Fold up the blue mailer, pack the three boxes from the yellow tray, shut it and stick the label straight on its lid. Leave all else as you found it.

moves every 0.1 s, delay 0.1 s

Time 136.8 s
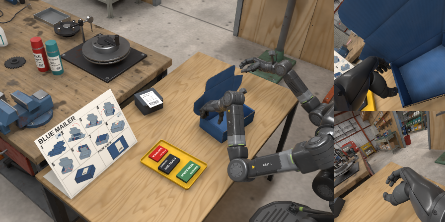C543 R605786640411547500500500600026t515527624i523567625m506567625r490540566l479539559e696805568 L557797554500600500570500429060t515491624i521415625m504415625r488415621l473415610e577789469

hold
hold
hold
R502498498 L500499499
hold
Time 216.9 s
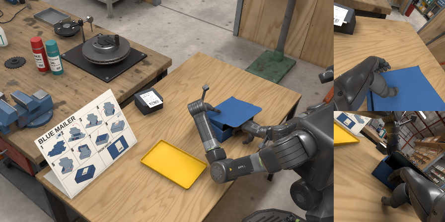C543 R590817541468590528433457561052t515514625i521580626m504581625r488580622l472583609e686794558 L560802575578556527554461425063t517491624i521413626m504412625r487410622l473408608e561798475

R535484478502482508500t500484500i500516500m500517500r500516500l500512497e543490516
R533483480501481508500t500484500i500517500m500513500r500513499l500512495e544487515 Lt498502500m500499500
R526482484501480508500t500485498i500511499m500509500r500511500l500511494e542481516 L502499500t498502500
R518480488502478509500i500506499r500507500e539475518
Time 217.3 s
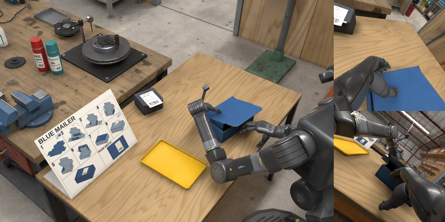C543 R602810533452586520425448542093t515494625i521601625m504603625r488598621l472599605e701790564 L560802575578556527554461425066t517493624i521412626m504411625r487410622l473408608e561798475

R511477492502477510500i500504499r500506500 L501500500501500503500
R506475495501476510500r500504500 L502501499503501505500t498502500
R500474499501476510500 L503501498504501507500t498502500i500499500
R494474502502475510500 L503502497505501508500t497502500
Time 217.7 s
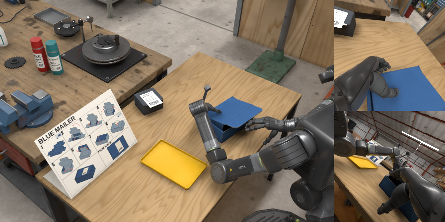C543 R605800529437577504424437514096t515488623i521606624m504606625r488606622l473601604e716779571 L560803575576559528555465424068t517494625i521412626m504411625r487410622l473408608e561798475

R487474505502476510500 L503502497505502508500t497503500
R480474508501478509500 L503503497505502507500t496503500
R475476511501481508500 L503503497505501507500
R472480511501484507500 L503503497505501507500
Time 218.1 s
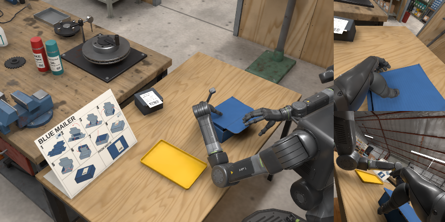C543 R599790531429569484432427488096t515488623i521606624m504606625r488607622l473601604e720769576 L561804574570564531556476421070t517496625i521411626m504411625r487410622l473408608e562800472

R470486509501489505500 L502501498504501506500t496501499
R469493508500494503500
R466498508 Lt495500499
R463501509
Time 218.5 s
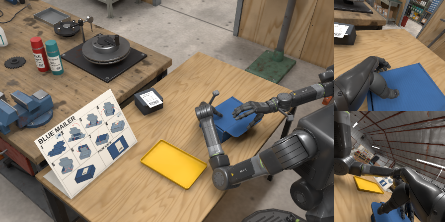C543 R586785535428564474439424478096t515488623i521606624m504606625r488607622l473601604e710767578 L562805574566567533557483420071t516497624i521411626m504411625r487410622l473408608e562801469

R472501506 Lt495499500
R488500502
Lt496498500
R502498499
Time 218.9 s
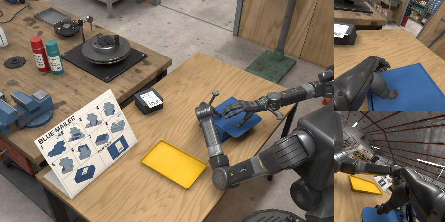C543 R577786537428564474439423479096t515488623i521606624m504606625r488607622l473601604e700768579 L562805574566567533557483420071t515497624i521411626m504411625r487410622l473408608e563801469

L501500499t496498500
R501501499 L500500499500500500500
R503506498
R505510496500499500500 L501500499500499500500t496498500
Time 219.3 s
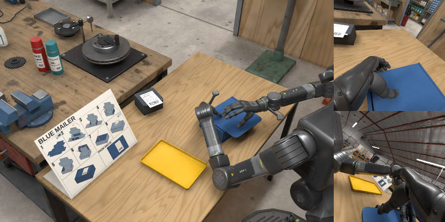C543 R577786537428564475439423479096t515488623i521606624m504606625r488607622l473602604e700768578 L562805574567567533557483420070t515497624i521411626m504411625r487410622l473408608e562801469

R506512494
R506513495 L502500499499500499500t497497500
R504514497 L502500499499500499500
R501514500
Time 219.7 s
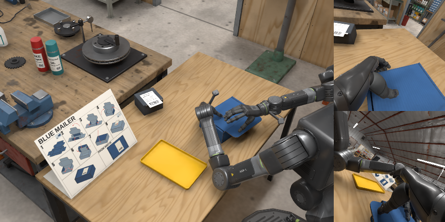C543 R579792536428564474440423478096t515488623i521606624m504606625r488607622l473602604e702773576 L562805574567567532557481420070t514496624i521411626m504411625r487410622l473408608e563801469

R500515500 L501499499
R499517500 L500499500500499499500t498498500
R497521502t501497499 L500499500499499497500
R496523503 L500499501498499497500t499499500
